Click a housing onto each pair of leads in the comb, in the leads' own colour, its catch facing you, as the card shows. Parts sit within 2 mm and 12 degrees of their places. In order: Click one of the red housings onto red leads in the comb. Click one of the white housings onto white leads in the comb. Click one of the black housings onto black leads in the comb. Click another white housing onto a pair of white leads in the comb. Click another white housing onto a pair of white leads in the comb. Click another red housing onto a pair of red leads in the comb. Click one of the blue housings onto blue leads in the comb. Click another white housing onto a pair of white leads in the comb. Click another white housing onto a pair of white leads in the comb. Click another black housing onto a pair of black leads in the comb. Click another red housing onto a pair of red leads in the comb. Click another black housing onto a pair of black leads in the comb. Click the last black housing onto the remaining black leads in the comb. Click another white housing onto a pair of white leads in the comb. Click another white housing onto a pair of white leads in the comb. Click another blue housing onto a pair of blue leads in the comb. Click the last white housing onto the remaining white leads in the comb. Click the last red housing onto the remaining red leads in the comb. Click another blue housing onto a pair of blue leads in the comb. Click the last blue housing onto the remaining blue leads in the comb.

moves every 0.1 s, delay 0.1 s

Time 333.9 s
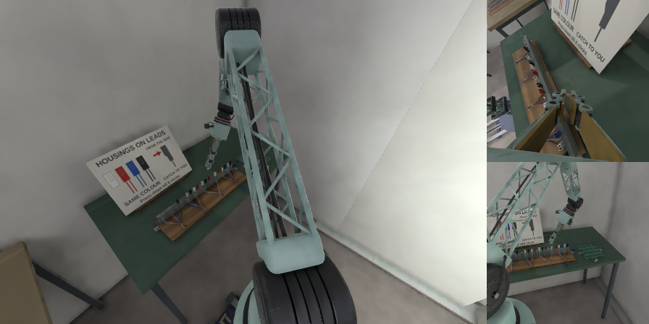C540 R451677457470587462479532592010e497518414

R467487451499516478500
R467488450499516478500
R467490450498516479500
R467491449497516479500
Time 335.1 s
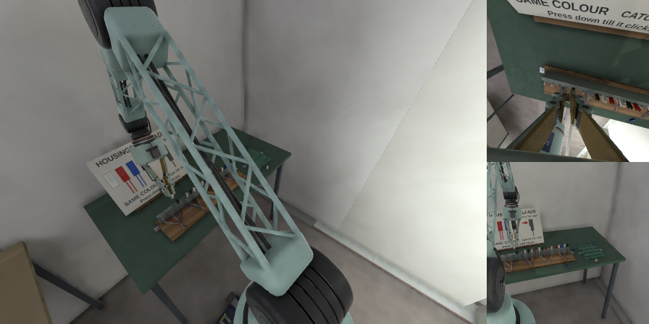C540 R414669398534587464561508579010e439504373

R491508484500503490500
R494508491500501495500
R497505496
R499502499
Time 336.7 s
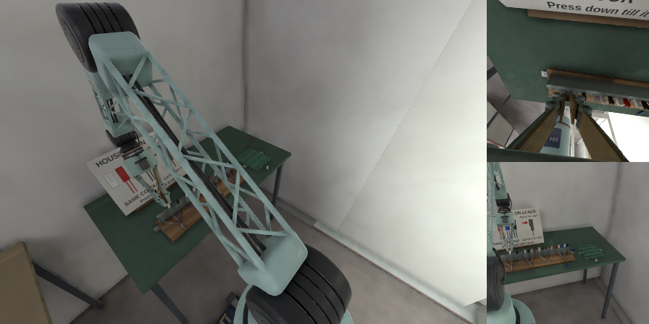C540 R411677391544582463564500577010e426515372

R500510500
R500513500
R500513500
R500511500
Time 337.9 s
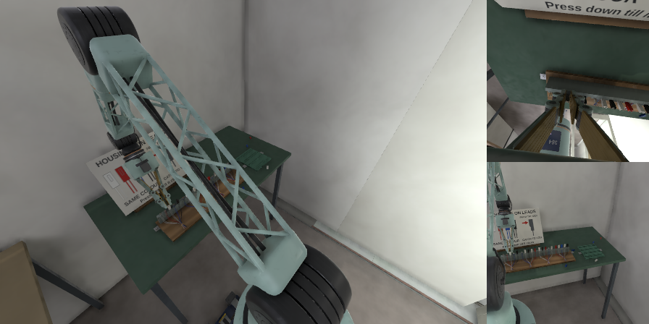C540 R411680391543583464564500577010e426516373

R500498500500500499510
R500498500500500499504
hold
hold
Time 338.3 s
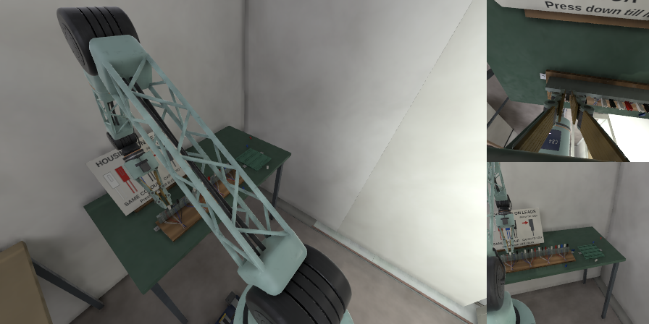C540 R411680391544582464564500577014e425517373

R500499500
R500496500
R500492500
R500489500
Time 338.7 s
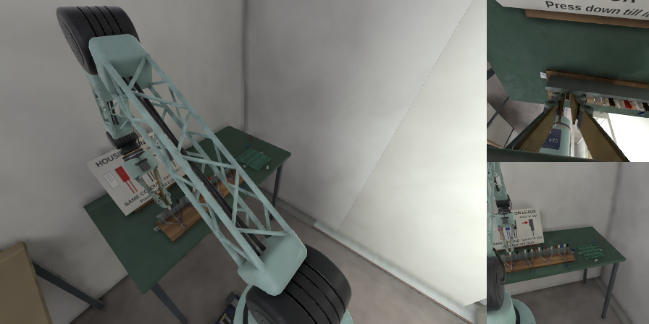C540 R411679391544582464564500577014e426516372

R505487503
R513485507
R526486512499499501520
R538490517500498501500
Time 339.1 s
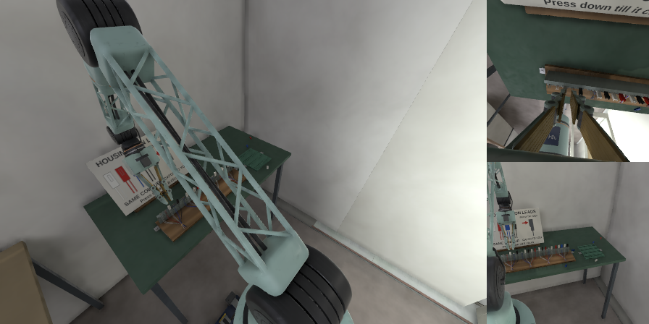C540 R414673393544582464564500577014e429512372

R548494522500495502500
R552498523501492502500
R553501524501489503500
R554503524502485504500
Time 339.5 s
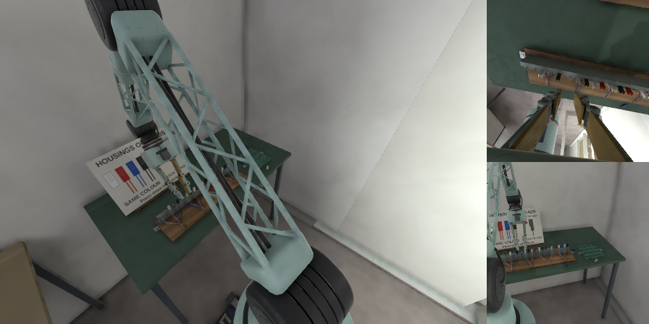C540 R433671402543584467558502582034e440505376

R554505524503483505500
R553505524503482506500
R553506524503481506500
R553508524503481506500
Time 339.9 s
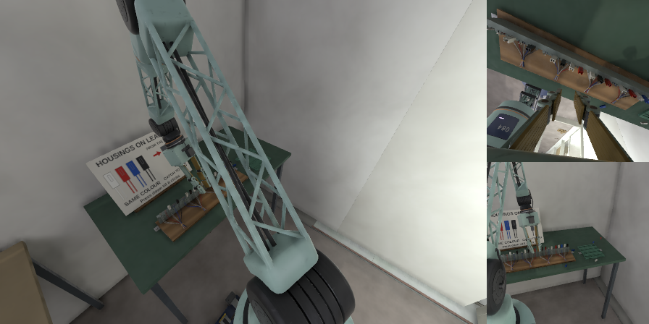C540 R455674412541588478538506592034e453498380

R553509523504481506500
R553510524504481506500
R552512524504481506500
R551514524504482506500
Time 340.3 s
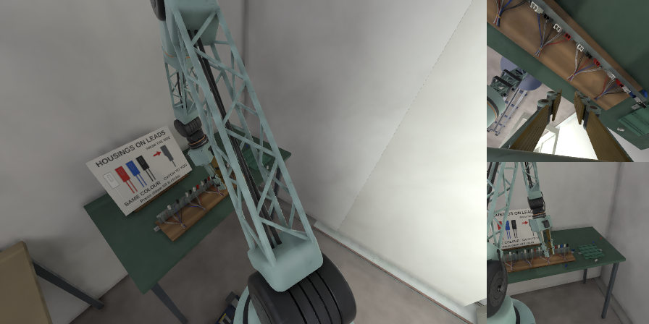C540 R477677422536593491512505599034e468493384

R548516523503482506500
R543516520503484505500
R534517516503487504500
R524518512503490503500
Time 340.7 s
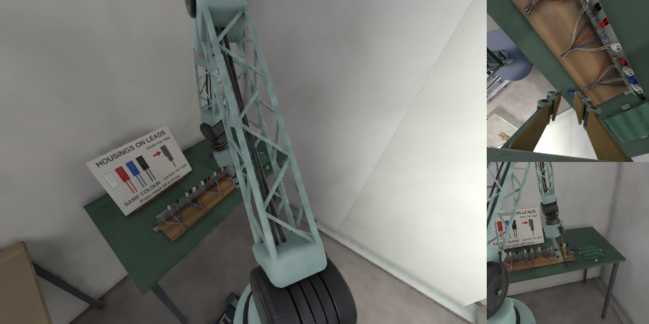C540 R496684430528596500489503599034e484492390

R516516508502492502500
R508512505502495501500
R503507502
hold
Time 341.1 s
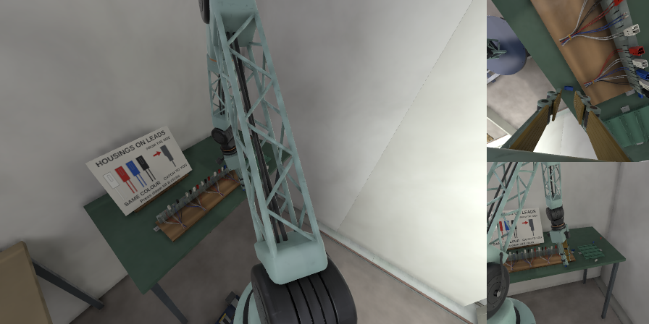C540 R502690433525597505480501598034e491495395

hold
hold
R500506500
R500511500
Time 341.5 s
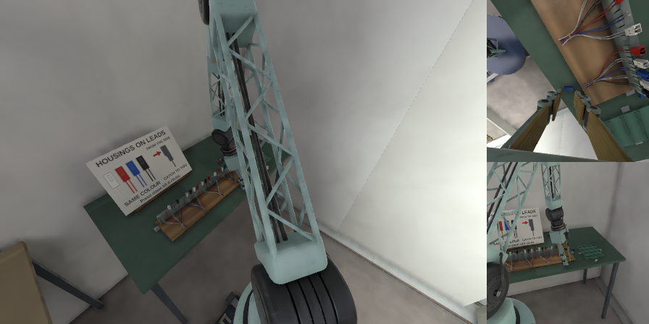C540 R502690433525597505479500598034e491496395

R500514500
R500512500
R500508500
R500505500
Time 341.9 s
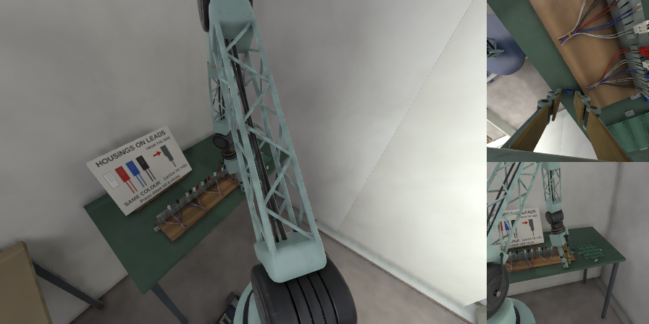C540 R502696433525597505480500598034e490500398

R500503500
R500502500500500500466
hold
hold
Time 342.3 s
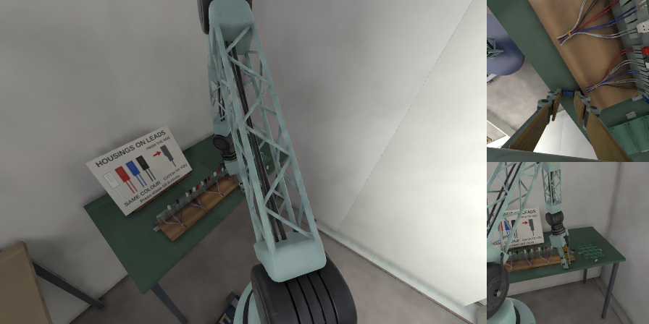C540 R502697433525597505480500598033e489501399

hold
hold
hold
hold
R500497500
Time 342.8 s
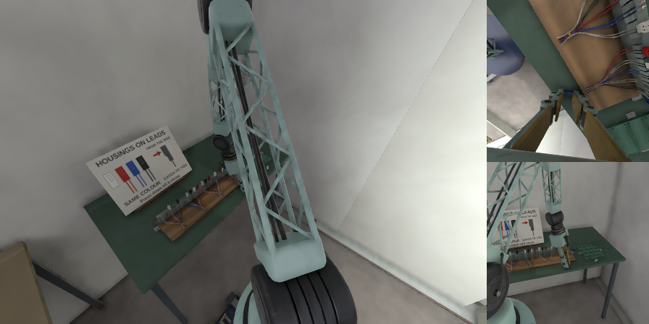C540 R502697433525597505480500598025e489501399

R500493501500501500500
R504485504500506500500
R508480510500513500500
R516480521500521500500
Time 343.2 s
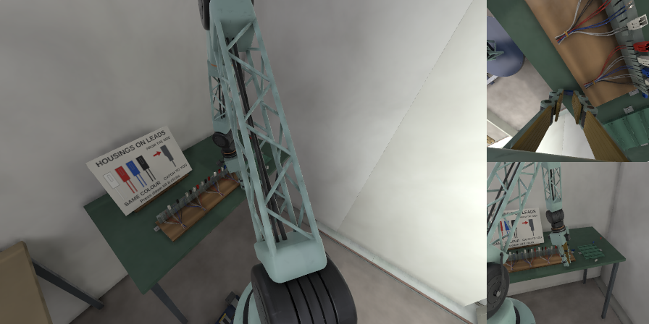C540 R503693434526597504485499599025e490499398

R522485531499527500500
R526494536499530500500
R526500536500530500500
R523507533501527499500
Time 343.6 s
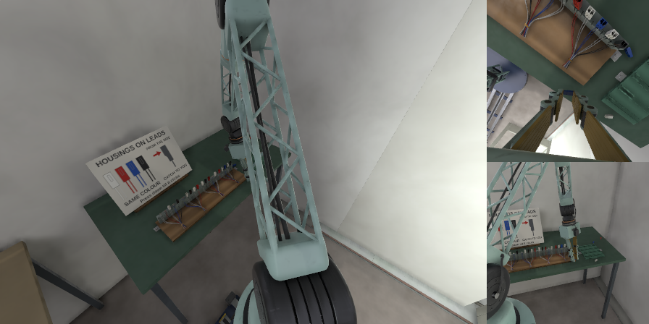C540 R512687446524597493523501597025e500498400

R520512528501524499500
R514516520501519499500
R509516511502513499500
R503514505502506499500
